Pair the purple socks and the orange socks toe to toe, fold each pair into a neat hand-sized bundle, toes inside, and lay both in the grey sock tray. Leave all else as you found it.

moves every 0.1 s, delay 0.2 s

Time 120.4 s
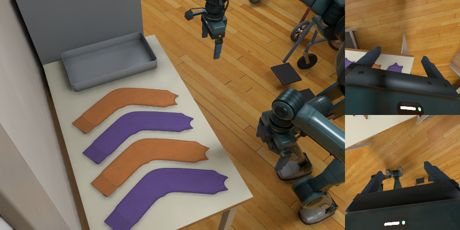C552 R534712491501600500471500596110e582667547 L569715380500600500529500404110e628677336

hold
B503500500
B511499500
B522497499
B534496499
B545495499
B554495499
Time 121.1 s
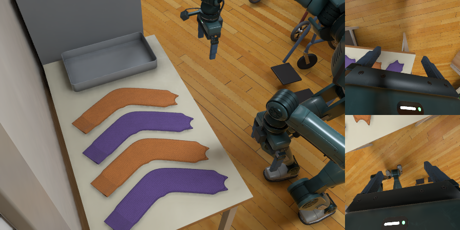C552 R528712490501600500471500596110e578667546 L563715379499600500529500404110e624677336

B560494498
B565493498
B568492498
B569492498
B568492498
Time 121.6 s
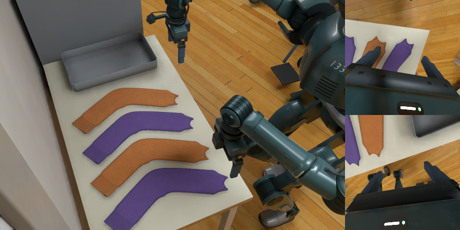C552 R499712485501600500472500596110e551667542 L533715374499600500529500404110e595677331

B565493498
B560494498
B554495499
B546495499
B536496499
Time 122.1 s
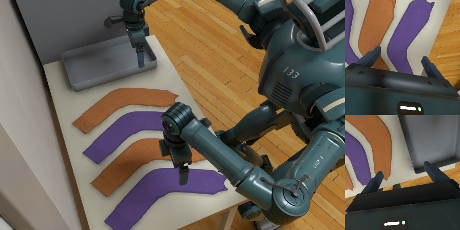C552 R466713480501600500473500596110e517667536 L499715369500600500528500404110e560677325

B524497499
B513498500
hold
hold
hold
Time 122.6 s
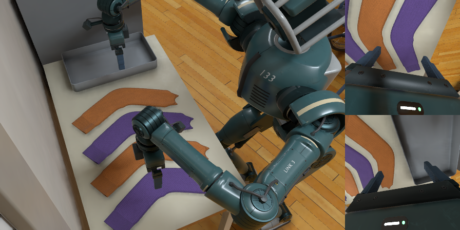C552 R451713478501600500473500596110e501667534 L484715367500600500528500404110e543677322

hold
hold
R510502488499506500460 L497502496500492500460
R521504474498513499460 L493504492500483499460
R531507461498519498460 L490507488500476499460
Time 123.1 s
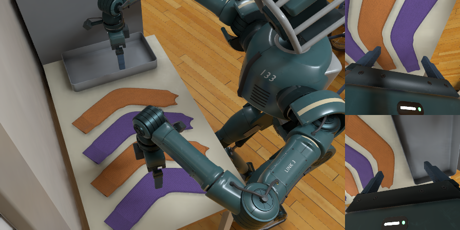C552 R452713478501600500474500596110e501667534 L485715367500600500528500404108e543677322

R536508454497523498460 L489507487500473499460
R540509450497525498460e492494484 L488507486499471499460
R542508449496526498460e491492480 L488507486499470498460
R541508449496527498465e490492477 L488507485500470498468
R541509449496527498500 L488507485500471499500
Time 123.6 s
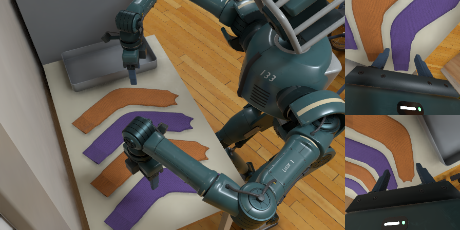C552 R469716456502600496511504599066e498666529 L479719361502600500568499427063e542678323

R541509448497527498500 L488508486499471499500
R541509448497527498500 L488508487499471499500
R541509448496527498500e491489457 L488507486500471499500
R541509449496527498500 L488507485500471499500
R541508449496527498500 L488507486499471499500
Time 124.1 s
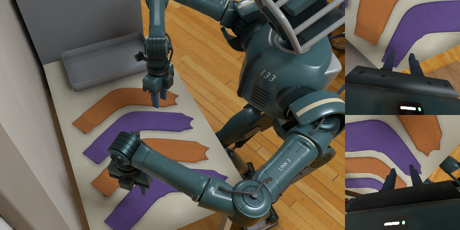C552 R490721429501599490556508583036e492662512 L473723353504600501596496472036e540679325

R540508449496526498500 L488508487499471499500
R540508449496526498500 L488507486499470499500
R540508449496527498500e510490440 L488507486500470499500
R540509449496527498500e516490439 L488507486500471499500
R540509449497527498500 L488508486500471498500
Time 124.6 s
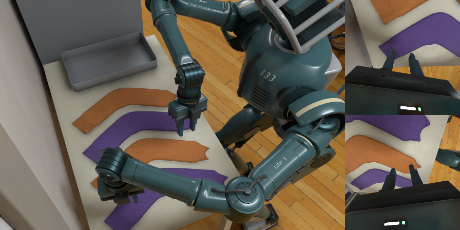C552 R511725402497599484587510548036e490657485 L467726346506600503597494525036e537681328

R539508450497526498500 L488508486499471498500
R536507453496525498500 L488507487499472499500
R530506461497521499500 L489506489499475499500
R523505470498516499500 L491505491500480500500
R513503483498509499500 L495503495500489500500
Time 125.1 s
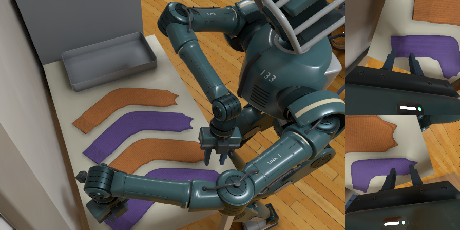C552 R531730377492598481600509504036e501655454 L461730339506600506572491569036e533682333

hold
hold
L500499500
hold
hold
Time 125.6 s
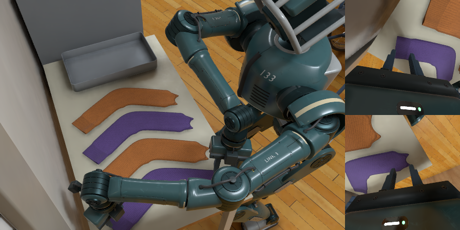C552 R536731371490598481599508492036e507655445 L459731337505600507561491579036e531682335

R499512500 L500511498500499500500
R498524499 L500521497
R498529499 L500525496500499500500
R498525500 L500521498500499500500
R499519501 L500516499
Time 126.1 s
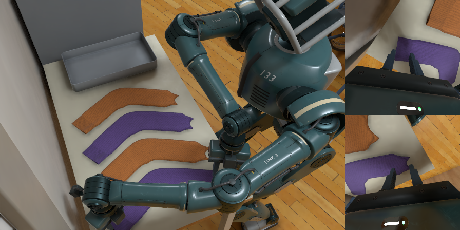C552 R535737371490598481599508493036e507658444 L459736336505600507560491579036e531684335

R500514500 L500512500
R500509500 L500506500
hold
hold
R496506500501500501490 L502504503500500500464
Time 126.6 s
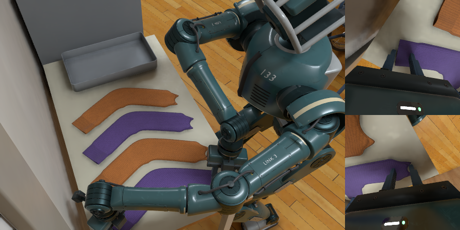C552 R535742371491598480599508492035e506661443 L459742336505600507560492580036e531688335

R492503501501500501490 L505504506
R490503501501500501490 L506504508
R491503501500500501490 L506504507
R494503501500500501490 L504504505
R496504500500500501490
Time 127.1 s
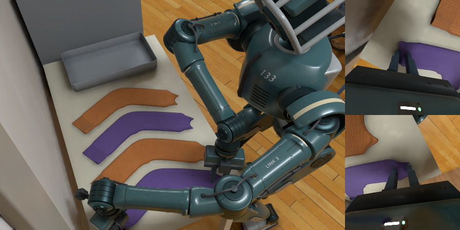C552 R533742371491598481599508493024e506661443 L460742338504600506560492580013e533688333

R498504500501500501492
R499502500501500500495 L500503499
R499493500 L500494499
R499481500 L501482500
R499467500 L503467501499500500500
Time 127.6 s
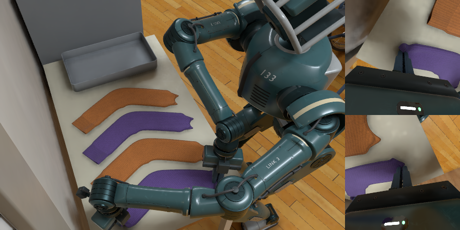C552 R531742371491598481599508493004e505662444 L461742339505600507560492580003e533688332

R499458500500500499500 L504457502498501501500
R498452499500500498500 L505452502
R498451499500500498500 L506452502499500501500
R499459499 L505458502499500501500
R499469500500499499500 L504469502
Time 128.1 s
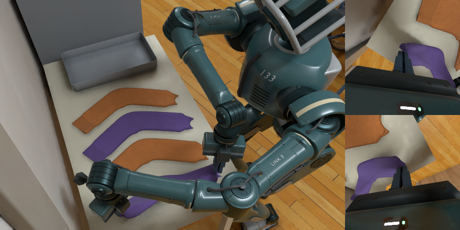C552 R531723371492598481600506493004e505655448 L463723339504600505560494579003e535680331

R499484500 L502484501
hold
L500500500
R500500500
R500500500
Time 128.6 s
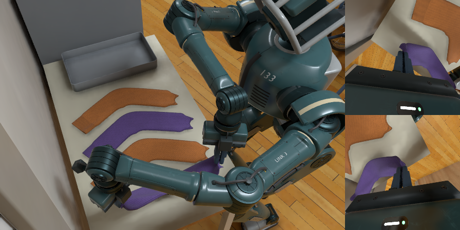C552 R530712371494598481600505494004e506650450 L464712340503600504561495579003e536674330

hold
hold
R494501514501500500500 L493501514500500502500
R488501529502500500500 L486501529500500505500
R481500546503501500500e482493538 L479501545500500507500
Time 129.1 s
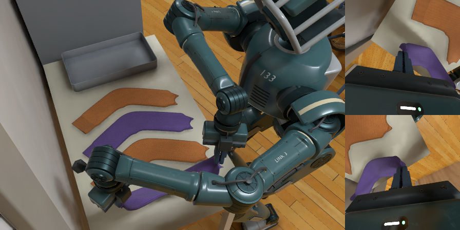C552 R530712371494598481600505494004e506650450 L464712340503600504560495579003e536674330

R477500555504501499500e481493547 L475500554501500508500
R475501561505500499500 L472501561502500510500
R474501564506500500500 L470501563502500510500
R474501565506500500500 L470501563501500510500
R473501565506500500500 L470500563501500510500
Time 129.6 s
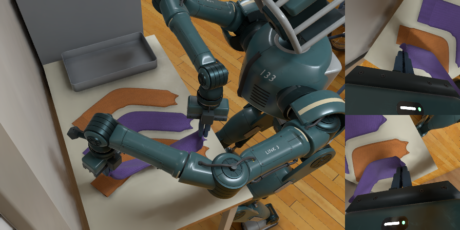C552 R520713397494599487600505493004e497648471 L452712366489599506561502579003e529674339

R473501565506500500500 L471500563501500511500
R474502564506500500500e503506560 L471501561502499511500
R477508559506500500500 L473507557502499510500
R481517549505500499500 L477516548501500507500
R490531524 L487531524500500501500
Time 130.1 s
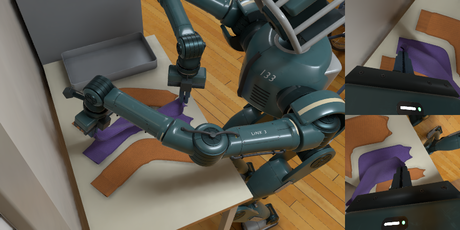C552 R506713430494600496600505494004e494651502 L437713398472596508559511580003e520674360

R500541501502500500500 L498541500500500495500
R506539486 L505540485500500494500
R508531484 L508531483500501494500
R508524483e492507476 L509524483500501495500
R508521483e494505476 L509521483500500495500
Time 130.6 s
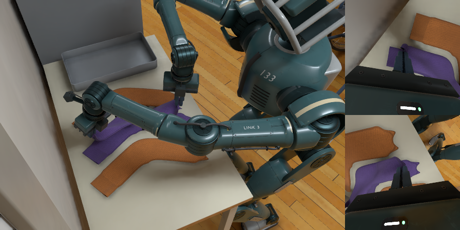C552 R504730436495600501600505494004e492659509 L433729404474596508559509580003e517681372

R507516484 L508518484500500496500
R506512487 L507513488500500497500
R504507493 L504507493
hold
R500500500 L500499500
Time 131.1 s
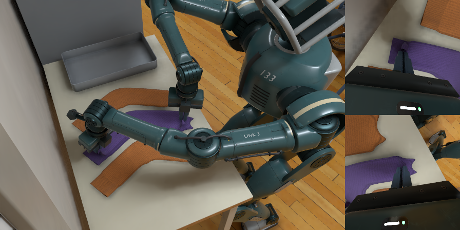C552 R508739429495600501600505494004e489662497 L437739397481598508560505580003e518687366

hold
R500500500500500500532 L500500499500500500533
R503500500 L498500498
R506500500 L496500496
R507499499 L496499495
R506496499 L496496494
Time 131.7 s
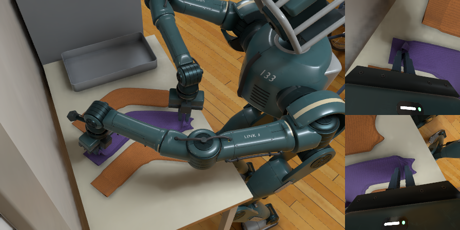C552 R508739429495600501600505494018e489663496 L437739396481598508560505580012e518687365

R505485498 L497486495
R504476494 L500476493
R509477476500501500500 L508476477502501498500
R516485456500502501500 L514484458504502496500
R520494443500502502500e508493437 L518494446506503495500
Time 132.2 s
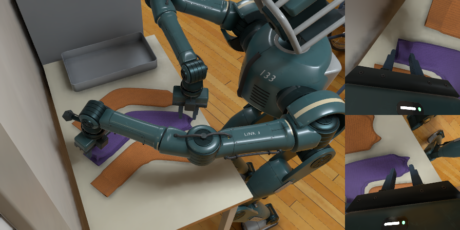C552 R511734427494600500600506494036e490660495 L436733393481598508560505580036e518684366

R520501443500502502500e513496436 L519500447506503495500
R517503454 L516502457505502496500
R512503467500501501500 L511502469504502497500
R506502483 L505501484
hold
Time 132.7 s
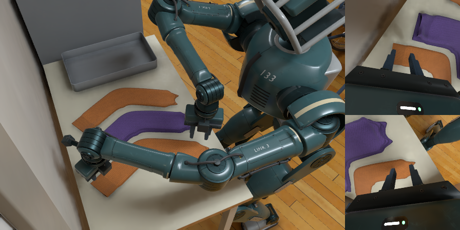C552 R520731402492600501599508491036e494657468 L444730370489598518563493577036e524684347

hold
hold
R500511499 L499511499
R501522498 L498522498
R501526498 L498527498
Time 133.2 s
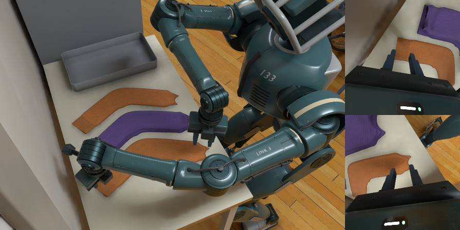C552 R522731398492600501599509490036e495657463 L445730366490598519564491576036e525684345

R501522499 L499522498
R501516500 L500517499
R501512500 L500513499
R500507500 L500507500
hold
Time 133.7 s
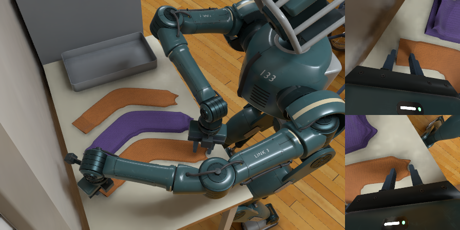C552 R522741397491600501599509490036e495663460 L445740365490598519564491576036e525689346

hold
hold
R496502500500501500490 L502504503500500499464
R492502501500501500490 L505504506
R490502501500500500490 L507504508501500499500
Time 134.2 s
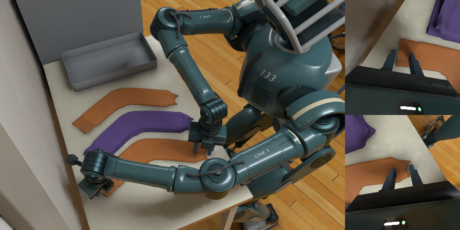C552 R522743397491600501599509490035e495663460 L445742365490598519564492576036e525690345

R492503501500500500490 L507504509
R495503500500500500490
R497503500500500500492 L501504502
R499503500500500500494
R500501501 L500503501
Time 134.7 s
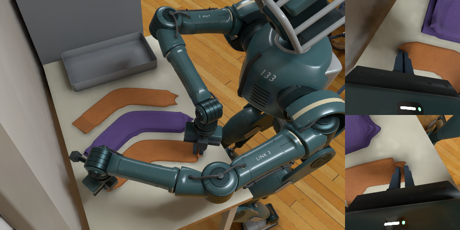C552 R519743397492600501599508490008e494664461 L447742367490598519564492576002e526690343

R500492501 L500494500499500499500
R500481500 L501482500498500499500
R499467500500499499500 L502467501497500498500
R498458500 L504457502497500498500
R498452500500500498500 L505452503496500498500
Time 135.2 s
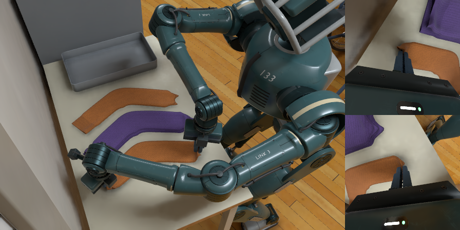C552 R519738398492600501599508490004e494662462 L447737367491598517564492576002e526689344

R498452499 L506452502496500498500
R499459499500500499500 L505458502496500498500
R499470500500500499500 L504469502497500498500
R499483500 L502483501
hold
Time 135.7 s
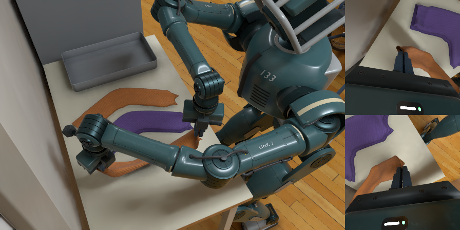C552 R518715397494600501599506490004e496653467 L450714369495599511564495577002e525676346

hold
hold
hold
hold
hold
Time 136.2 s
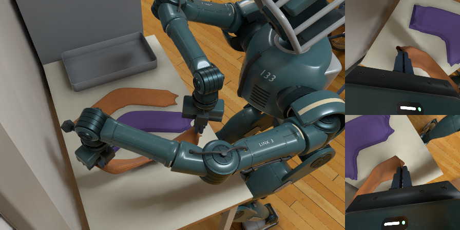C552 R518713397495600501599505490004e496651468 L450711369495599510564495577002e524674348

B500499497
B504496486
B510490468
B516485450
B520481439
B521480435
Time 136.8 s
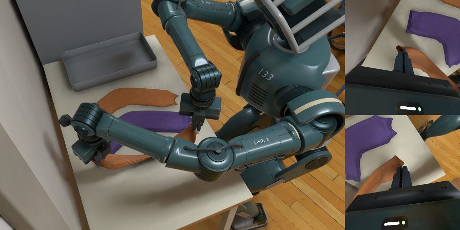C552 R514713401495600501599506486004e496651472 L446711375495599511567495574002e519674352

B519481439
B515484449
B510489466
B505496485
hold
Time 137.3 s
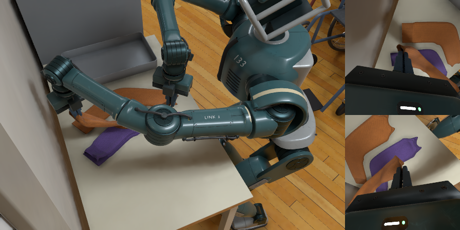C552 R496713426495600502594505465004e493652499 L424712416498599511581495558002e490674377

hold
hold
hold
hold
hold
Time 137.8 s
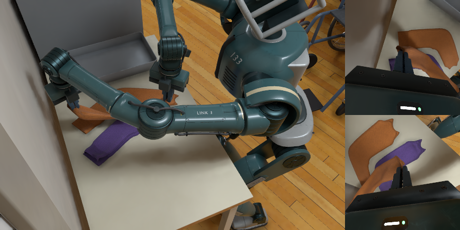C552 R495713429495600502593505463004e494652502 L422712420498599511582495556002e487674379

hold
hold
R498500512500498500500 L498500509499497501500
R497500527500495500500 L496501519498493502500
R494500543500492500500 L495501530497488504500
